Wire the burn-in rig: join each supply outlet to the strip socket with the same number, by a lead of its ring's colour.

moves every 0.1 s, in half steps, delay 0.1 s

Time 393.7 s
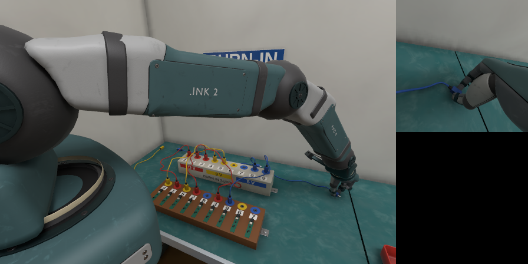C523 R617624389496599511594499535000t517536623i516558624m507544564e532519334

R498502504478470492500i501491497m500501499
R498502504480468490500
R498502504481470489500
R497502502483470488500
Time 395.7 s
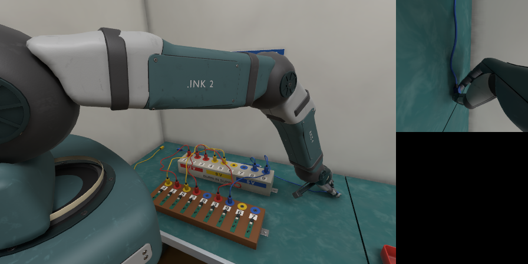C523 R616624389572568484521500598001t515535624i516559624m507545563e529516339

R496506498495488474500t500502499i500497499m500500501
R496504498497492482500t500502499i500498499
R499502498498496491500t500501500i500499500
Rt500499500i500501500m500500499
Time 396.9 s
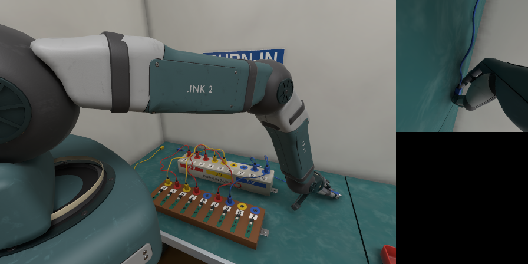C523 R613625389582556488515500599007t515532624i516563624m507545563e529518340

R491500502
hold
hold
hold
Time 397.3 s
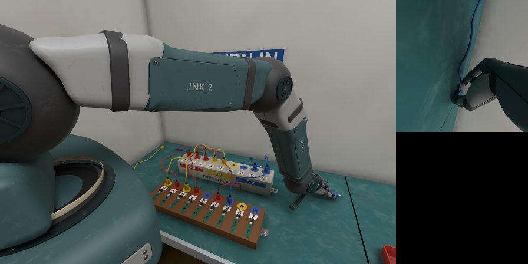C523 R612625390582556488514500599007t515532624i516563624m507545563e528517340

R506500498i500499500
R512502496t501504500i500499501m499499511
R510502497
R504502499500500500500i500498501
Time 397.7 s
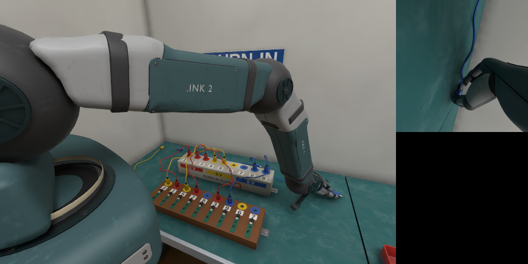C523 R614625389582556488515500599004t515534624i516563625m506543571e529518340

R502502499t500501499i500498499
Rt501505498i501494497m500500499
Rt501510497i502489496m500500497
R502500499t501508498i501492498
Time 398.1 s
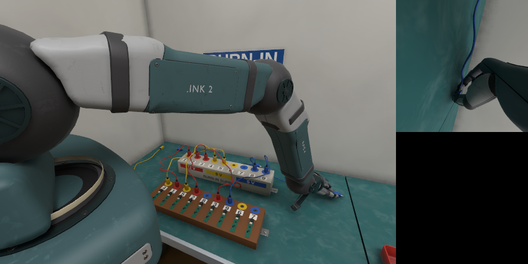C523 R614625389582556488515500599001t515536623i516560624m506544572e529518340

R502496499502504506500t500506499i500495499m500500497
R502488499505506514500t501507498i501494498m500500497
R503480500506510521500t500503499i500498499m500500497
R504476502508514527500t500502499i500499500m500500497
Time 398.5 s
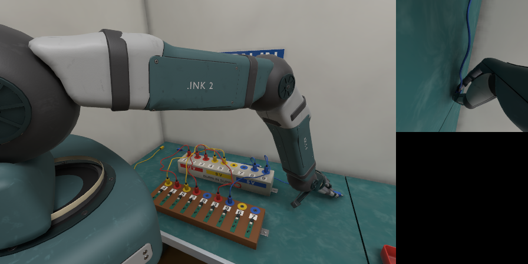C523 R614623389576563486519499598001t515536624i516559624m506544569e529514340

R506474501508516529500m500500497
R506474501506516528500t500503499i500497499m500500497
R506474501506516528500
R504478502505516526500
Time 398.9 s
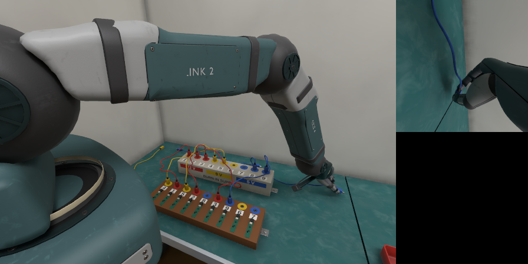C523 R614618389560578482530499595002t515535623i516560624m506544565e530508339

R504482502506514521500
R503488500504510515500
hold
hold
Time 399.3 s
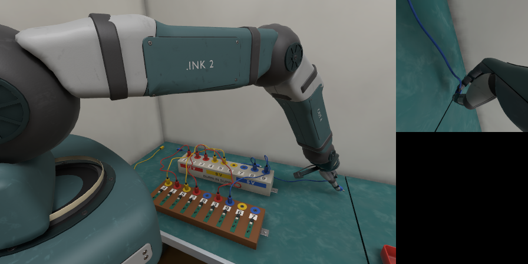C523 R615616389549585480538500593002t515535623i516560624m506544565e530505339

hold
hold
R497480512503502500500t501505499i501496499
R493456523507504502500t501507498i501494498m500501499
R490428536511504504500t501508498
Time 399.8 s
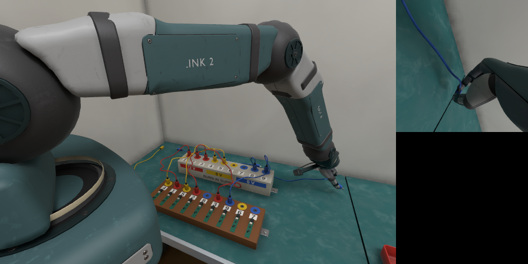C523 R614612392548586482539498592001t515536623i516559624m506544565e529502340

R489410544512506506500m500501499
R486400551513506507500m500500499
R482400552515508509500
R477398548515508509500m500500499
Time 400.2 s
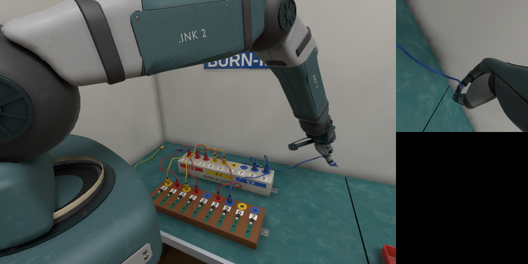C523 R611592402543589488543491590001t515536624i516559624m506545563e525487342

R469398545515506509500
R462400539513506507500
R455402537515506509500
R449404535515506509500
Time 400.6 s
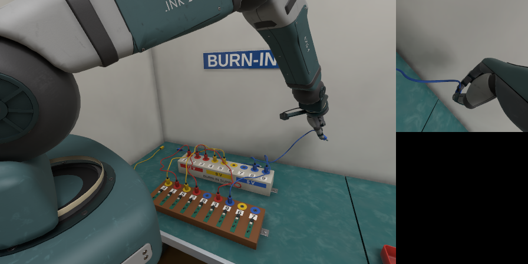C523 R603571411538593496548485586001t515536624i516559624m506545563e518472342

R445406530515506509500t501508497i501493498
R441406528515506509500t501507498i501494499
R440406527513504510500t501509497i501492498
R440406527513504510500t502511496i502489496
